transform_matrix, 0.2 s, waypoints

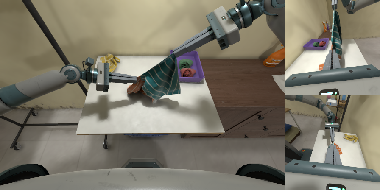R 504 -127 1159, 3 76 -65, 100 -4 0, 2. L 516 39 995, 16 -93 -33, -99 -17 0, 3. Base. Head 0 56. Camera 126 0 1447, 56 0 -83, 0 -100 0
right matrix: 0.027 0.999 0.032 0.504 0.645 -0.042 0.763 -0.127 0.764 0.000 -0.645 1.159; gripper: 0.002
left matrix: 0.060 -0.986 0.159 0.516 -0.324 -0.170 -0.931 0.039 0.944 0.004 -0.329 0.995; gripper: 0.003
base: 0.000 0.000 0.000
head: 0.000 0.977

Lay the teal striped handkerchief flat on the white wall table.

right matrix: 0.026 0.999 0.034 0.504 0.642 -0.043 0.766 -0.130 0.767 0.002 -0.642 1.163; gripper: 0.000
left matrix: 0.062 -0.984 0.167 0.516 -0.348 -0.178 -0.920 0.035 0.935 -0.001 -0.354 0.999; gripper: 0.004
head: 0.001 0.977
